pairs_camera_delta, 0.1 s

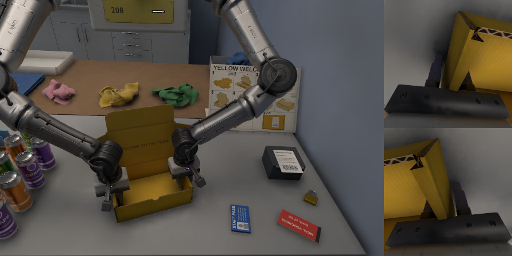R -245 222 762, -6 81 59, -94 16 -31, 24. L -29 184 833, -3 80 60, -94 18 -30, 24. Base. Camera 664, 6 -81 -59

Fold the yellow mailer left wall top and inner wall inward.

R: position x=-4 y=-1 z=-1 rotation rx=-0.2 ry=-0.1 rz=+0.1 | L: position x=-3 y=+0 z=+1 rotation rx=+0.4 ry=+0.0 rz=-0.2 | base forward=+0 left=+0 turn_left=+0.0
